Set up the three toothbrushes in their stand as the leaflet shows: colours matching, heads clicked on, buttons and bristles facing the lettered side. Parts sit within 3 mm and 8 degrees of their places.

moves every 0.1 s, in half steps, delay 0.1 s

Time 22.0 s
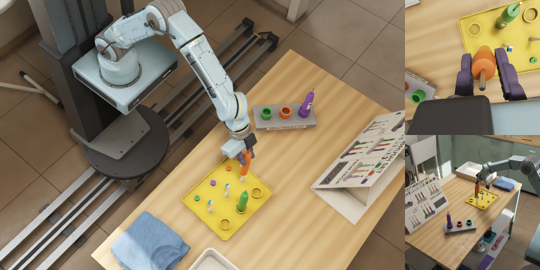C560 R547835425538584462431499428027e477759500

R551500595502446500500
R551502593502444500500
R551508595502444500500
R551512593500446500500
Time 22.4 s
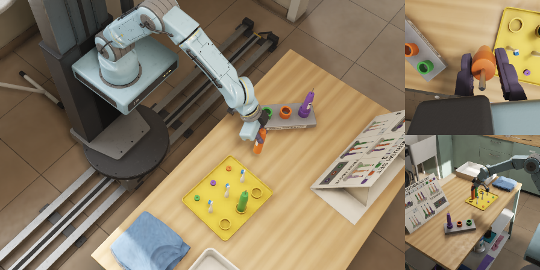C560 R559835446550585482467500406027e473757499

R551516595500446500500
R551518593502446500500
R551520591502446500500e528528483
R551520593502446500500e537532486
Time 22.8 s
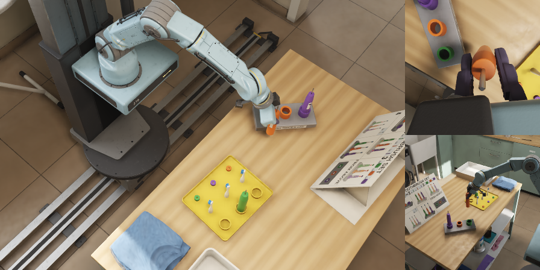C560 R570838467553585504508500400027e475761496

R551520593502446500500e541536487
R546520583502450500500e543540489
R539522574502456500500e541540493
R526524551500472498500
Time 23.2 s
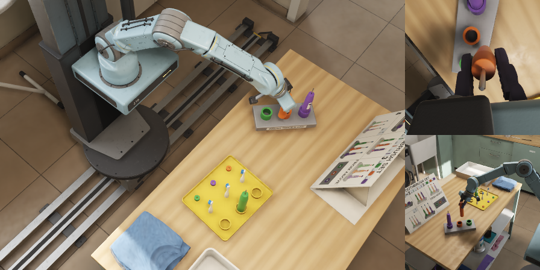C560 R582843487547585525547501412027e484768493

R515522528500490498500
R505514511
hold
hold
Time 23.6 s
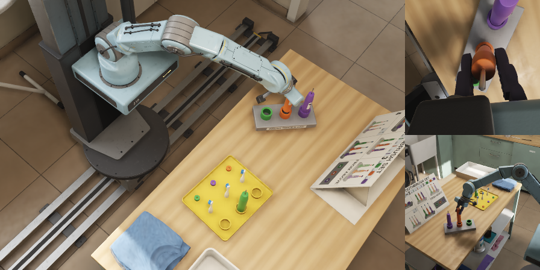C560 R586847494544584531558500418027e489773493

hold
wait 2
R500504500500498500500
R500508500
R500510500
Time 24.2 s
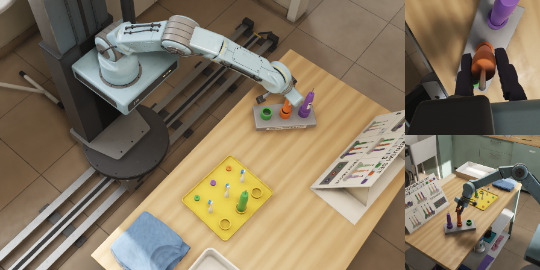C560 R586848494543584532558500419027e489773492

R500510500
R500510500
R500512500
R500512500
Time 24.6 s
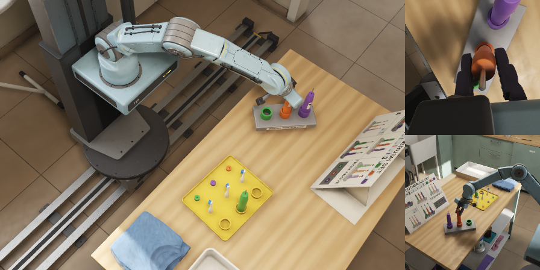C560 R586850494543584532558501419027e490774492

R500510500
R500510500
R500510500
R500510500
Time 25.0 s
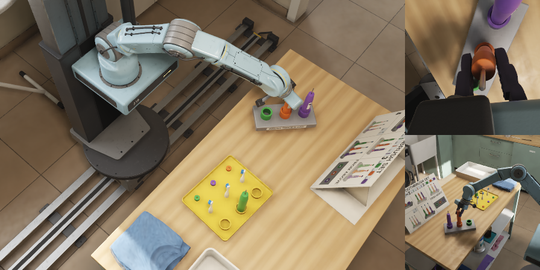C560 R586853494543584532558501419027e490775491

R500510500
R500512500
R500512500
R500508500
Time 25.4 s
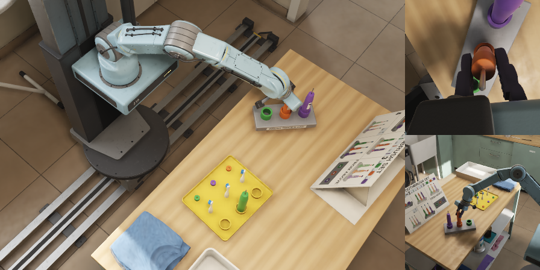C560 R586856494543584532558501419027e491776491

hold
hold
R500500500500500500516
hold
hold
